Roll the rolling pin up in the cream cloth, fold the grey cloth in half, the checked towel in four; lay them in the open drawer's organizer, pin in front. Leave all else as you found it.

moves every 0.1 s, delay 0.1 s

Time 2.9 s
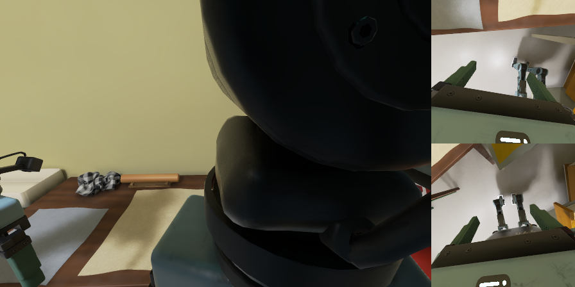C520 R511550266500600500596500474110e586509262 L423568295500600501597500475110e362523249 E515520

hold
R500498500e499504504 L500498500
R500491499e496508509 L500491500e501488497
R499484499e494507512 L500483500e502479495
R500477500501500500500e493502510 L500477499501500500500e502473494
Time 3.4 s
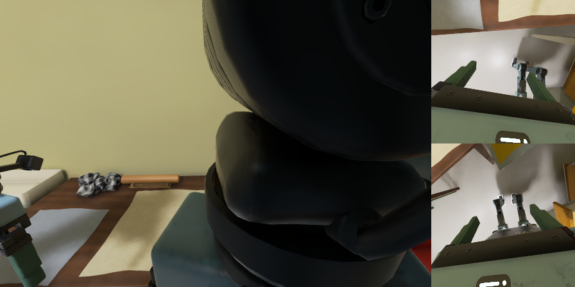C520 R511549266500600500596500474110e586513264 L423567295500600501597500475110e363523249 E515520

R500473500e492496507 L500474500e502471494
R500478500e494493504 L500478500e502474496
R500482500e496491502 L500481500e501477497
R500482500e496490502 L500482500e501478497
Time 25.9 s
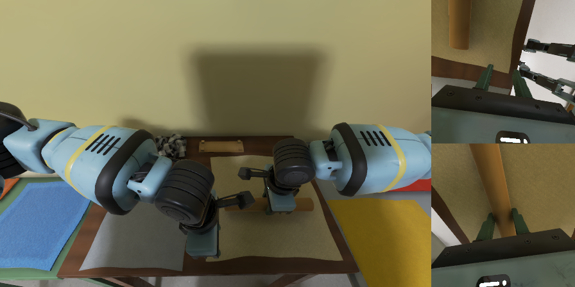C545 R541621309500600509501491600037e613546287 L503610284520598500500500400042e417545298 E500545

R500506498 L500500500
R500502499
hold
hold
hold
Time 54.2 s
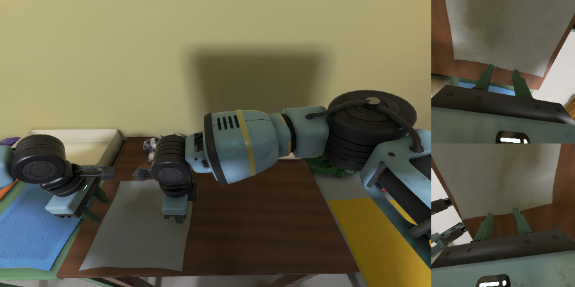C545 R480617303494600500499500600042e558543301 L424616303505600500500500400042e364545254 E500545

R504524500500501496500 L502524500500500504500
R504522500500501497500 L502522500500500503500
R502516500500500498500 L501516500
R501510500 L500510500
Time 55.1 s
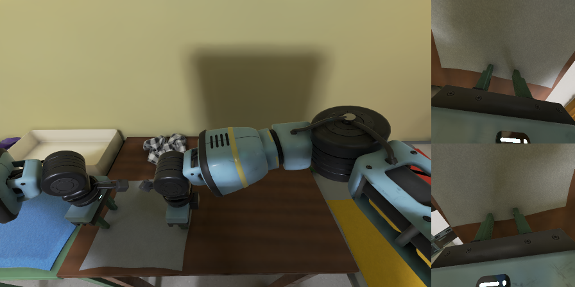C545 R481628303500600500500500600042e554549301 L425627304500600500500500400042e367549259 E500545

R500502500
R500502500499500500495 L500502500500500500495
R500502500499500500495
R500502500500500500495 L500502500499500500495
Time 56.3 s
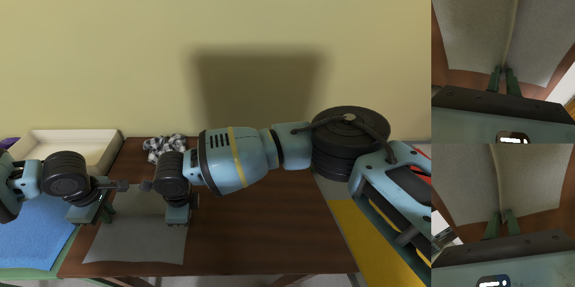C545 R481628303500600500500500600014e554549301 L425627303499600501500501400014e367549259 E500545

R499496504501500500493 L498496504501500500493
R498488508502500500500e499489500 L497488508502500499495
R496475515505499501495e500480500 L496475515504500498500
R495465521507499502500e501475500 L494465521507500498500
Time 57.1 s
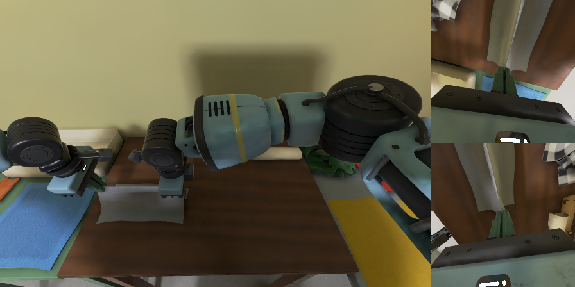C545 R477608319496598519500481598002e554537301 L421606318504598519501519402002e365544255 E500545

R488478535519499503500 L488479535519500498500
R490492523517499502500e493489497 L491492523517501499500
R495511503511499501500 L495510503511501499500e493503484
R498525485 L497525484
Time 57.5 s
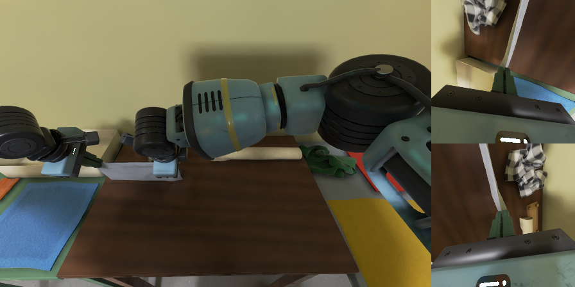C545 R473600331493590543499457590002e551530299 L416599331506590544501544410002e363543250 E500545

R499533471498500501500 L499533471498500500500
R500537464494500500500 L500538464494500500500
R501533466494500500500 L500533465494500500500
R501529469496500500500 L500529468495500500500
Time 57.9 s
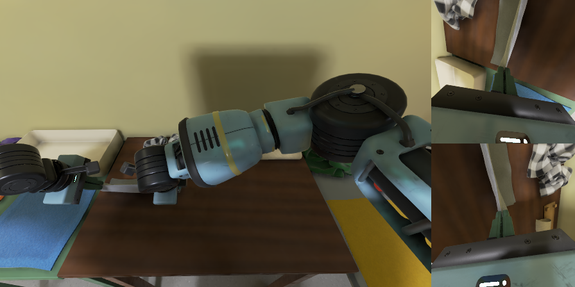C545 R472615319492591540499460592002e549536300 L416613319506591541501541409002e360546243 E500545

R501524475498500500500 L500523475
R500519481e493508499 L500519481
R500513488 L500513487
R501508492 L500508491
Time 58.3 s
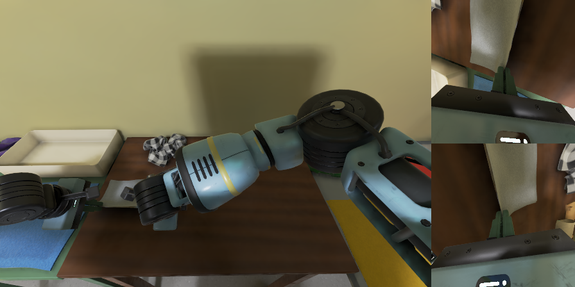C545 R472624309492592537499462593002e546542299 L416623309506592538501538407002e359548239 E500545

R501503496 L500503496
L500502499
R500501500
hold
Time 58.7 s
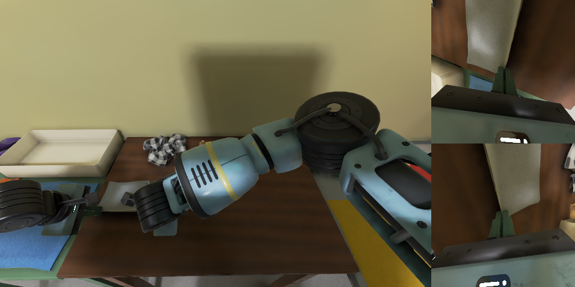C545 R472625308492592537499462593002e546543299 L416624307506592538501538407002e359549237 E500545

R500500500
hold
R500499500500500500532 L500499500500500500532
R500500499 L500499499
R500499498 L500499498
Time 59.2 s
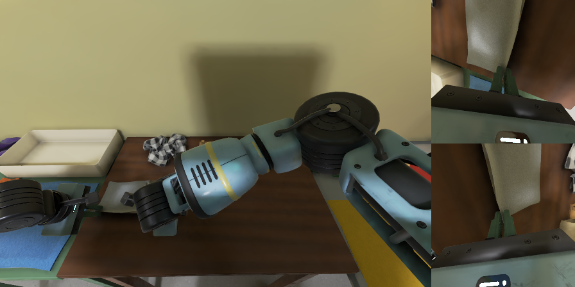C545 R472625308492592537499463593014e546543299 L416624307506592538501538407014e359549237 E500545

R500499497 L500499497
R501495496 L500496495
R501491494 L499491494
R504483491 L497483492
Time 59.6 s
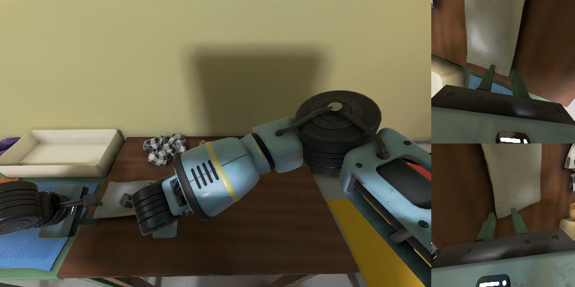C545 R473624306492592537499462593034e546542299 L416622305506592538501538407034e359549236 E500545

R507473488499501500500 L496473490499499500500
R514468488498501502500e518478502 L500469497498498500500
R521471491497501505500 L506473508496497500500
R530478496495502507500 L514482523494495500500
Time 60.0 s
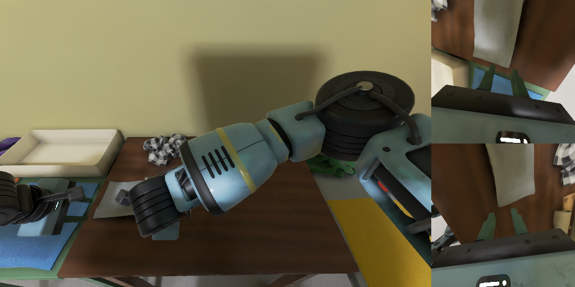C545 R477613301490593536500464593034e550536300 L416611303505593536502536407034e358546231 E500545

R536486500493504509500 L520490535492493500500e515495554
R539489502493504510500 L524494542492492500500e523494562
R540490502493504511500 L525495543492492501500e527493560
R540491502492504511500 L525496542491492500500
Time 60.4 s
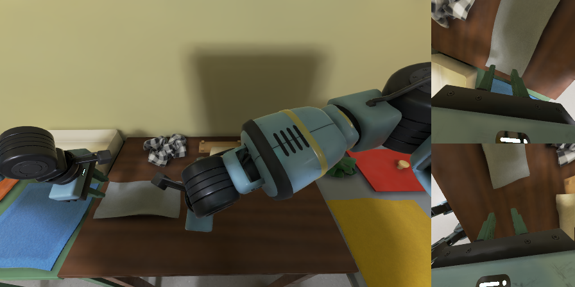C545 R492606301479594528509473596034e573533301 L424607318503597526512525404034e363545251 E500545

R540490502492504511500 L524494542491492500500
R539489502493503511500e563502476 L525494543492492500500
R539490502493503510500 L525495542492492500500
R539490502493504510500 L524495542492492500500
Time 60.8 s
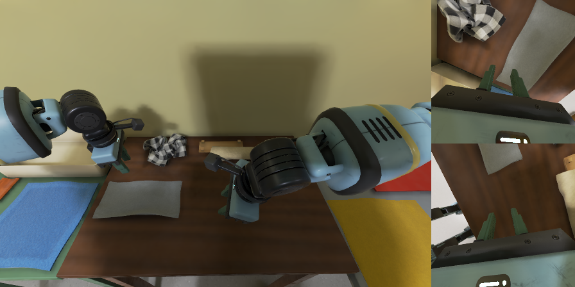C545 R510601302465591519518486597034e601535293 L435604337501599513524512404034e378543274 E500545

R537491501493504510500 L522496540492492501500
R531492502494503509500 L519496534494493501500
R522494501495502506500 L513497524496495500500
R512496501497501503500 L506499513
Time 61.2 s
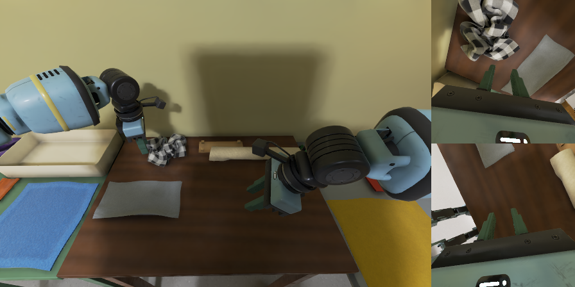C545 R524598303453587513524498597034e622538279 L444602352500600501534501406034e396543289 E500545

L501500505500499500500
R500500500 L500500502
hold
hold
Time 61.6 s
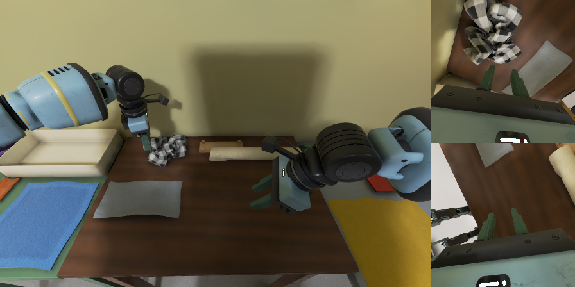C545 R526597303452587512525500597034e626538276 L445602355500600500535500407034e401543292 E500545

hold
L500501499500496500522
L502503498500491500500e501498501
L505506497500484500500
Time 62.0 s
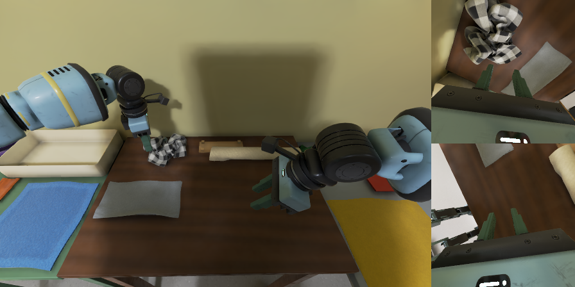C545 R526597303452587512525501597034e626538276 L445602354500600500539500408050e401543292 E500545

L507508496500479500500
L508510496500475500500
L508509496500474500500
L509509495500473500500e502502501
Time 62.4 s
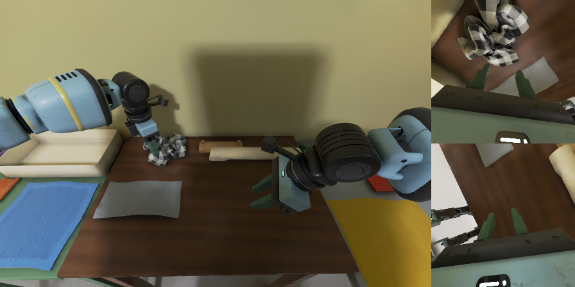C545 R526597303452587512525501597034e626538276 L448606353500600500567500425056e402544292 E500545

L509510495500473500500e502501501
L508510495500473500500
L508509495500473500500
L508509495500474500500
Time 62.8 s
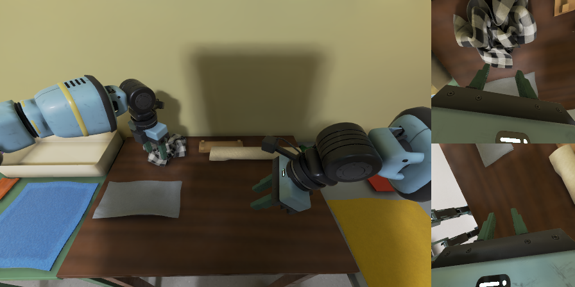C545 R526597303452587512525500597034e626538276 L452610351500600500591500458056e403545293 E500545

L508509496500476500500
L506507497500482500500
L504504498500488500500
L501502499500494500500
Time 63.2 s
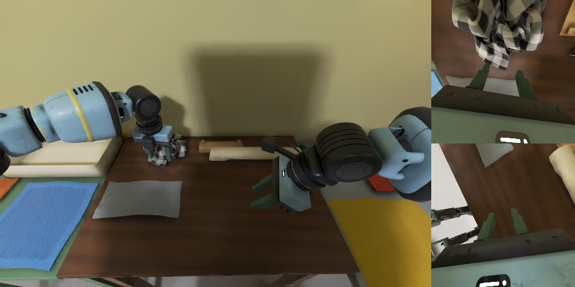C545 R526597303452587512525500597034e626538276 L455613349500600500599500488056e404547293 E500545

hold
hold
hold
L500506500500499500500
L499514500500498500500e501503500
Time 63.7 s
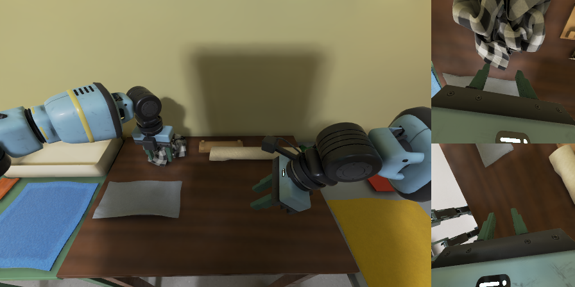C545 R526597303452587512525500597034e626538276 L455613349500600500600500491056e404548293 E500545

L498522500500496500500
L498525501500495500500
L499523500
L500517500501498500500
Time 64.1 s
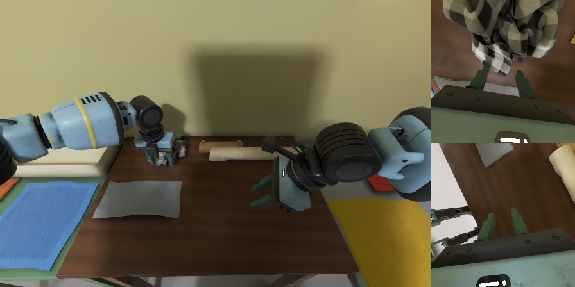C545 R526597303452587512525500597034e626538276 L455622349500600500600500496056e405551293 E500545

L500510500501499500500
L500506499
L500504499
hold
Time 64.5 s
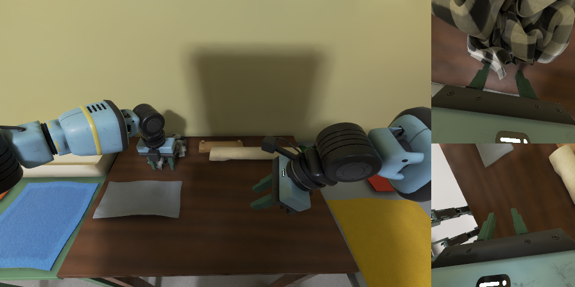C545 R526597303452587512525500597034e626538276 L454626349499600501600501498056e405554293 E500545

hold
L500503499499500499495
hold
L500502500499500499495
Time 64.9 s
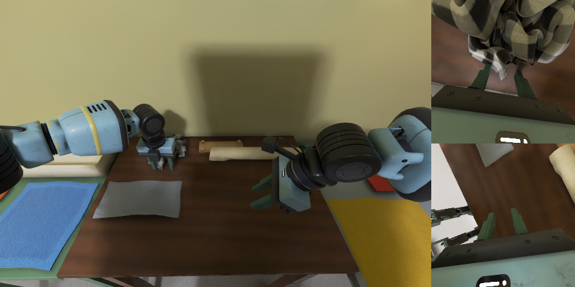C545 R526597303452587512525500597034e626538276 L454626349499600501600501498051e405554293 E500545

hold
L501502499500500500495
hold
L501502499499500499495
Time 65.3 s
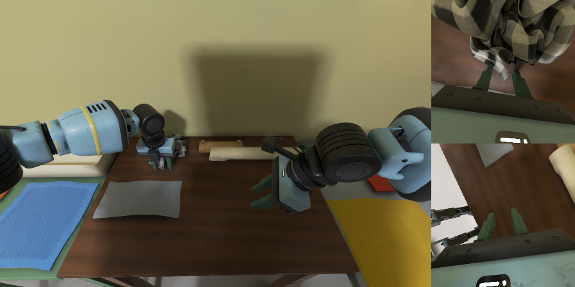C545 R526597303452587512525500597034e626538276 L454626349499600501600501498042e405554293 E500545

hold
L501502500500501499495
hold
L501502499500500499495
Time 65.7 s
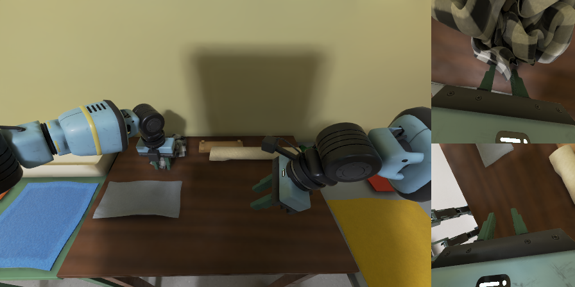C545 R526597303452587512525500597034e626538276 L454626349499600501600501498033e405554293 E500545

hold
L501503499499500500495
hold
L501502500499500499495
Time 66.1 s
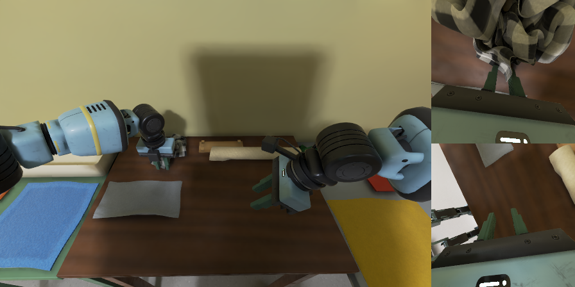C545 R526597303452587512525500597034e626538276 L454626349499600501600501498023e405554293 E500545

hold
L501503499500500499495
hold
L501503499499501500496
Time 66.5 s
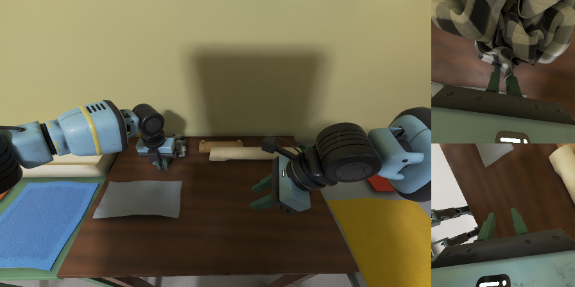C545 R526597303452587512525500597034e626538276 L454626349500600501600500498014e405554293 E500545

hold
L501503499499500500497
hold
L501503499500500499497
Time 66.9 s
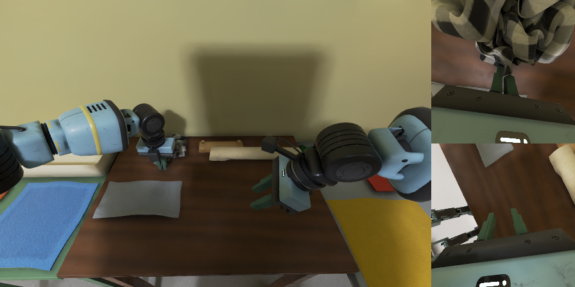C545 R526597303452587512525500597034e626538276 L454626349499600500600501498005e405554293 E500545

R500500501500500500530 L501501500
L501498500
L501493501
L500485502500501500500
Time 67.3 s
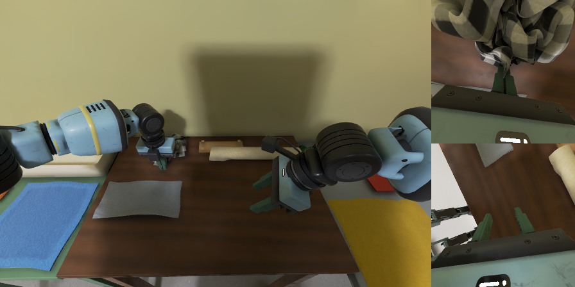C545 R526597303452587512525500597064e626538276 L454625349500600500600500498002e405553293 E500545

R500499500500500501500 L500478502501503500500
R501499501501501502500 L501470502502506499500e495482499
R502499502501501504500 L501461503503509498500
R502499502502501505500 L502455502504512497500
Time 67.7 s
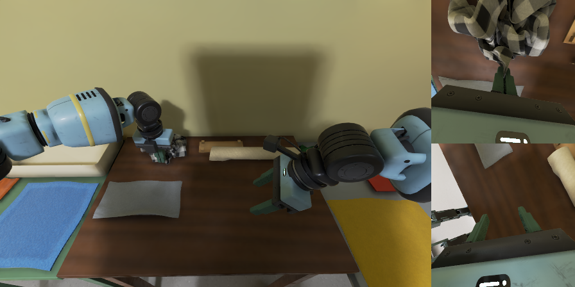C545 R527597303450586513526500597064e627539275 L455615350501600503600499492002e404549293 E500545

R502499504502502506500 L503452501505515497500
R502497504503502507500 L503449501506518496500
R503497505503502507500 L503446500507520496500e488476492
R503497505502502508500 L503446500508520496500e488477491
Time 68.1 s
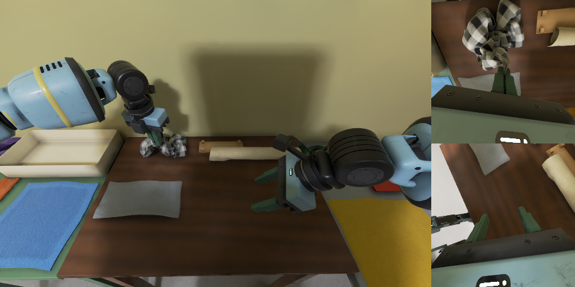C545 R528596305442580517528499596064e631541271 L456594351508599510595496468002e399541290 E500545

R502497505502503508500 L504446500508520495500e490481492
R502498505503503507500e508503489 L505447499507520495500e492483494
R502498504503502507500 L505446499507520496500e496481494
R503497503502501506500 L507446498507519496500
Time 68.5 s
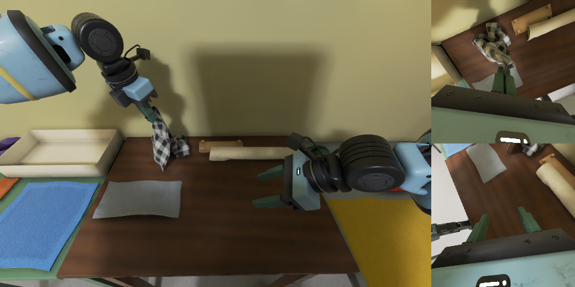C545 R529594307435572523532499595064e634543266 L458570350518597518580496441002e394532287 E500545

R502499502501501504500 L508447496506517496500
R501499502501501503500 L509448494505516497500
L511448494506515497500e507480499
R500500501500500501500 L513448493506514497500e509478499
